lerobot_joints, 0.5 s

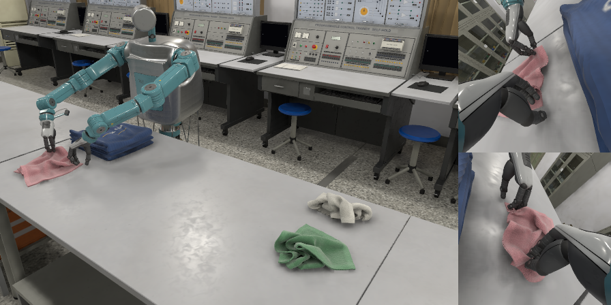R joints 75 11 -65 39 77 -50 -28, 676 -101 836, 0 0 -100, 70 71 0, 0, tips 14 34 124, 21 48 125, 4 47 124. L joints 79 11 -86 34 110 -46 -53, 654 90 816, 1 -2 -100, -50 87 -3, 27, tips 15 -26 124, 21 -68 125, 4 -68 125. Torso joints 286. Base. Camera 1540 1559 1598, -73 -53 -42, -59 81 0
{"right_j1.pos": 74.6, "right_j2.pos": 11.4, "right_j3.pos": -65.1, "right_j4.pos": 38.8, "right_j5.pos": 76.7, "right_j6.pos": -50.0, "right_j7.pos": -28.0, "right_grip.pos": 0, "right_thumb_x.pos": 14.5, "right_thumb_y.pos": 33.8, "right_thumb_z.pos": 124.1, "right_index_x.pos": 21.0, "right_index_y.pos": 47.7, "right_index_z.pos": 124.8, "right_middle_x.pos": 4.3, "right_middle_y.pos": 47.4, "right_middle_z.pos": 124.1, "left_j1.pos": 79.0, "left_j2.pos": 11.4, "left_j3.pos": -86.1, "left_j4.pos": 33.8, "left_j5.pos": 110.4, "left_j6.pos": -46.4, "left_j7.pos": -52.9, "left_grip.pos": 28, "left_thumb_x.pos": 15.4, "left_thumb_y.pos": -25.9, "left_thumb_z.pos": 124.3, "left_index_x.pos": 21.1, "left_index_y.pos": -68.3, "left_index_z.pos": 125.2, "left_middle_x.pos": 4.3, "left_middle_y.pos": -68.0, "left_middle_z.pos": 124.7, "t1.pos": 286.3, "forward.pos": 0.0, "left.pos": 0.0, "turn_left.pos": 0.0}

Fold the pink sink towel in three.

{"right_j1.pos": 73.1, "right_j2.pos": 18.5, "right_j3.pos": -62.0, "right_j4.pos": 42.6, "right_j5.pos": 79.1, "right_j6.pos": -52.5, "right_j7.pos": -32.9, "right_grip.pos": 0, "right_thumb_x.pos": 19.9, "right_thumb_y.pos": 68.8, "right_thumb_z.pos": 107.6, "right_index_x.pos": 18.1, "right_index_y.pos": 24.4, "right_index_z.pos": 111.7, "right_middle_x.pos": 5.0, "right_middle_y.pos": 38.4, "right_middle_z.pos": 118.6, "left_j1.pos": 78.9, "left_j2.pos": 10.9, "left_j3.pos": -86.1, "left_j4.pos": 32.9, "left_j5.pos": 110.5, "left_j6.pos": -46.7, "left_j7.pos": -53.3, "left_grip.pos": 30, "left_thumb_x.pos": 15.6, "left_thumb_y.pos": -25.7, "left_thumb_z.pos": 124.4, "left_index_x.pos": 21.0, "left_index_y.pos": -68.2, "left_index_z.pos": 125.3, "left_middle_x.pos": 3.3, "left_middle_y.pos": -69.8, "left_middle_z.pos": 125.7, "t1.pos": 286.2, "forward.pos": -0.1, "left.pos": -0.1, "turn_left.pos": 0.0}
